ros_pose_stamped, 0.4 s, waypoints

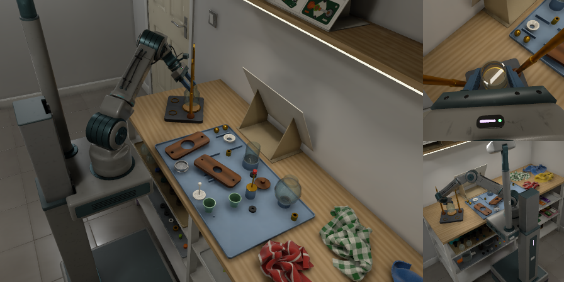R 593 368 151, 49 -46 -74, -68 -73 1, 56. Base. Camera -140 -964 1024, 43 65 -63, 86 -51 7
pose: {position: {x: 0.5927, y: 0.3680, z: 0.1514}, orientation: {x: 0.869, y: -0.339, z: 0.334, w: 0.134}}
gripper: {position: 0.0563}
base: {forward: 0.0000, left: 0.0000, turn_left: 0.000}

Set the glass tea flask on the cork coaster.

pose: {position: {x: 0.5931, y: 0.3686, z: 0.1260}, orientation: {x: 0.869, y: -0.339, z: 0.335, w: 0.135}}
gripper: {position: 0.0504}
